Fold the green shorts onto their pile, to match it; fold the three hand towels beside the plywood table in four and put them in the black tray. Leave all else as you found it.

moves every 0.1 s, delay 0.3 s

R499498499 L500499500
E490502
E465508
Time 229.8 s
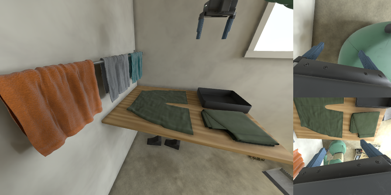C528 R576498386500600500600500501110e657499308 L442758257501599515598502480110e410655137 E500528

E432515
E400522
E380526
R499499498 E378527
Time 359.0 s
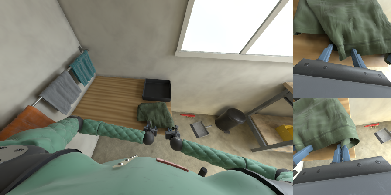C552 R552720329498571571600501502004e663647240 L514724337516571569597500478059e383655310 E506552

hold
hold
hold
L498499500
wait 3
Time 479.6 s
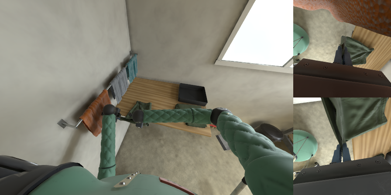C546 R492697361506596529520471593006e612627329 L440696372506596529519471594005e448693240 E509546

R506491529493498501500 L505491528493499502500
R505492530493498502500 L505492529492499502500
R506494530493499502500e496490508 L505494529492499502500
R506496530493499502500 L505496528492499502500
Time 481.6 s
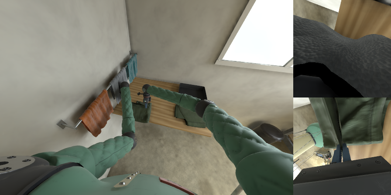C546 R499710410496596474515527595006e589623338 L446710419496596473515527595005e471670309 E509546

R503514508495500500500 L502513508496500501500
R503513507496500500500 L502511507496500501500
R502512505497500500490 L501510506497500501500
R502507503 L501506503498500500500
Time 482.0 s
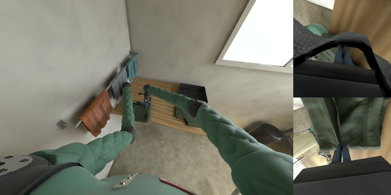C546 R500716414494594467515534593006e581625338 L447716423495594466515534593005e470667314 E509546

L501501500
R502498499500500500500 L501498499
hold
hold
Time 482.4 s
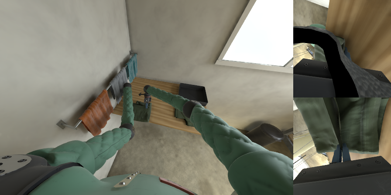C546 R501721416494593463515537592005e573626338 L448721425495593463514538592005e468664319 E509546

hold
R501503500501500500500 L500503500
R502507501 L501507501502500500500
R502508501502500500500 L501508501
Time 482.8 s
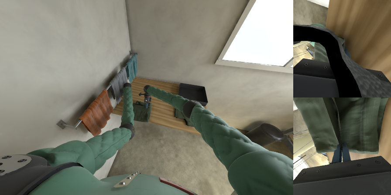C546 R501721417494593463515537592005e573626339 L448721425495593463514537592005e468664319 E509546

R502505501503500499510 L501505502503501500510
R502502501503500499503 L501501503503501500504
R502499502503500500510 L502499503503500500510
R502498503503500500500 L502498503503500500500
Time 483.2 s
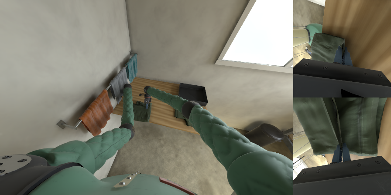C546 R501725418494594466515535593005e571627338 L448724426495594465515535592005e468664318 E509546

R502498504503500499516 L502498504503500499515
R502498505503500499500 L502498505504500499500
R502498505503500500506 L502498506504500500507
R503497506504500500500 L503498506503500500500
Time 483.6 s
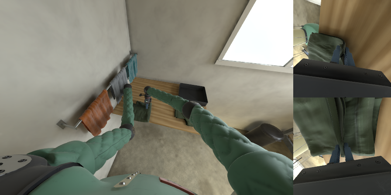C546 R501725420495595470516531594024e572627338 L448725428495595469515531594023e468664318 E509546

R504497507504500499500e485494504 L503498507503500499500
R504497509505500499500 L504498510504500499500
R504497512505500499500 L505498512505500499500
R505498514505500499500 L505497515506500499500
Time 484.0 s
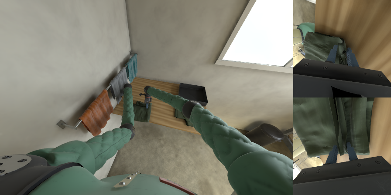C546 R502725423496597474516526595030e572625339 L449725432496597474515526595030e468663319 E509546

R505497514505500499503 L505498514506500499503
R504497511505499499500 L504497512505500500500
R503495508506500499505 L503495508505500500500
R503488503508500499500 L503487503507500499500
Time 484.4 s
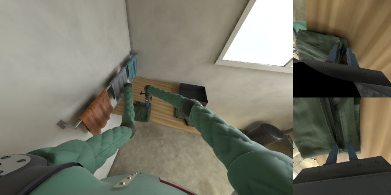C546 R504725429497598480516520597030e571624340 L451725437497598481516519597030e468662321 E509546

R505479498509501499500 L504479498509500498504
R506469493509501499500e527490502 L505469494510501498500
R506462490510501499505e532487502 L505463491510501499500
R505464488510500498500e529487501 L506465490510501499500
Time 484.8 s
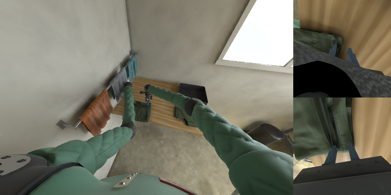C546 R505721431499600492516508598035e579622340 L452720440499600491516509598037e471663318 E509546

R504471487508501498500 L505472490509501498500
R502483491505501499500 L503483493e494505495
L501493498501500500503e481503502
Le475503505
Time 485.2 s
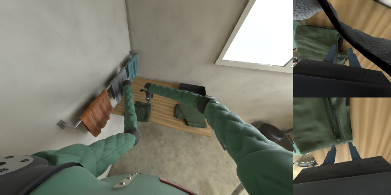C546 R507707428501600506517494598040e595616341 L454706437501600506517494598037e476668309 E509546

R499499497501500500504 L499500497501500499507e480503501
R501497491505500499500 L500497491506500498500e490508490
R503495483509500498508 L503495485510500498505
R503494478512500498500 L503495479512501498500
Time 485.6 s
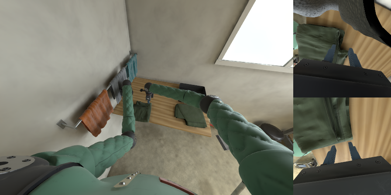C546 R507706427502600508518492598041e597615340 L454706436501600508517492598044e469671307 E509546

R502495474512500498505 L502495475512501498505e500515468
R499497471512500498500 L499497472512500498500e486519463
R497498468512500497505 L497498469512500497506e479520458
R496498465512501497500 L496498466512500497500e472520454
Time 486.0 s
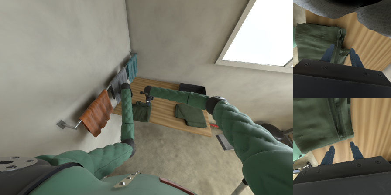C546 R508704419504597523518476596054e606616337 L455704429504597523518476595054e470679293 E509546

R495497461511501498506 L496498462512501497505e478517451
R495498457511500498500 L495499457512501498500e489514447
R494497454512500497505 L495497454512501498505e498511444
R495497452512501497500 L494497453511500497500e500508443
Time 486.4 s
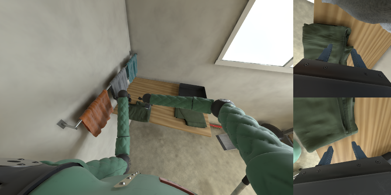C546 R507704407507592539517461590065e612617335 L454703417507592538517461591065e463686277 E509546

R495498455510500498500 L495498456510500497500e499504447
R496499475505500499500 L497498475506500499500e499501472
Le500500494
hold
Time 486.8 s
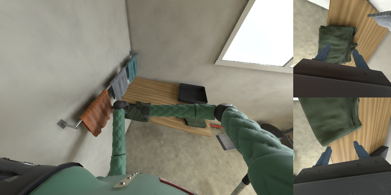C546 R505703388510584554516445582070e616622331 L452702398511584553516446582070e461691251 E509546

R500500501500500500500
R500498499
hold
hold
